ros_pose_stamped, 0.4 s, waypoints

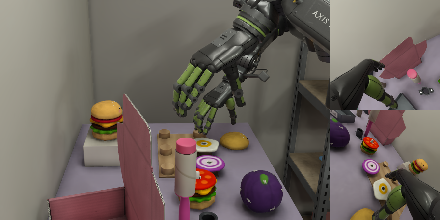R 324 -327 96, 1 0 -100, 93 36 1, 96, tips 15 -16 121, 21 107 124, 4 111 123, -13 111 120, -28 108 99. L 533 113 351, 0 0 -100, -100 0 0, 96, tips 15 12 123, 21 -106 124, 4 -106 125, -13 -107 122, -28 -104 102. Base. Camera 793 759 611, -24 -90 -37, -97 26 1
right_pose: {position: {x: 0.3244, y: -0.3266, z: 0.0960}, orientation: {x: 0.566, y: 0.824, z: 0.003, w: 0.005}}
right_gripper: {position: 0.0960}
right_thumb: {thumb_x: 0.0154, thumb_y: -0.0162, thumb_z: 0.1209}
right_index: {index_x: 0.0206, index_y: 0.1071, index_z: 0.1236}
right_middle: {middle_x: 0.0041, middle_y: 0.1106, middle_z: 0.1229}
right_ring: {ring_x: -0.0128, ring_y: 0.1110, ring_z: 0.1197}
right_little: {little_x: -0.0280, little_y: 0.1084, little_z: 0.0993}
left_pose: {position: {x: 0.5326, y: 0.1127, z: 0.3510}, orientation: {x: 0.707, y: -0.707, z: -0.001, w: 0.001}}
left_gripper: {position: 0.0960}
left_thumb: {thumb_x: 0.0151, thumb_y: 0.0120, thumb_z: 0.1231}
left_index: {index_x: 0.0211, index_y: -0.1057, index_z: 0.1242}
left_middle: {middle_x: 0.0040, middle_y: -0.1062, middle_z: 0.1253}
left_ring: {ring_x: -0.0125, ring_y: -0.1069, ring_z: 0.1215}
left_little: {little_x: -0.0281, little_y: -0.1044, little_z: 0.1022}
base: {forward: 0.0000, left: 0.0000, turn_left: 0.000}

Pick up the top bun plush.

right_pose: {position: {x: 0.2452, y: -0.3683, z: 0.0741}, orientation: {x: 0.575, y: 0.818, z: 0.004, w: 0.002}}
right_thumb: {thumb_x: 0.0154, thumb_y: -0.0168, thumb_z: 0.1205}
right_index: {index_x: 0.0207, index_y: 0.1104, index_z: 0.1222}
right_middle: {middle_x: 0.0041, middle_y: 0.1113, middle_z: 0.1231}
right_ring: {ring_x: -0.0128, ring_y: 0.1112, ring_z: 0.1196}
right_little: {little_x: -0.0280, little_y: 0.1090, little_z: 0.0990}
left_pose: {position: {x: 0.5320, y: 0.1131, z: 0.3512}, orientation: {x: 0.708, y: -0.707, z: -0.002, w: 0.001}}
base: {forward: 0.0001, left: 0.0000, turn_left: 0.000}
